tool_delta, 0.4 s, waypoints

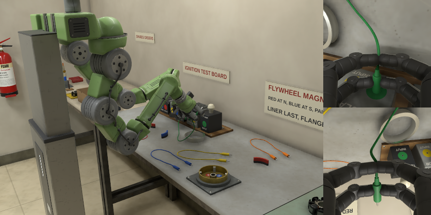R 135 523 1483, 49 76 44, -56 -12 82, 0, tips 18 -5 128, 18 4 129, -18 10 128, -18 -11 128. L 90 627 1726, 21 92 -32, -49 38 79, 0, tips 19 8 128, 18 -4 128, -18 -11 129, -18 11 129. Base. Camera 673, -2 30 95, 100 5 0

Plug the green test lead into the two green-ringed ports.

R500500501500500500501t500522479i500466464m500467469r500533469 L500500501500500500527t500512503i500483503m500490502r500510502 B500500500
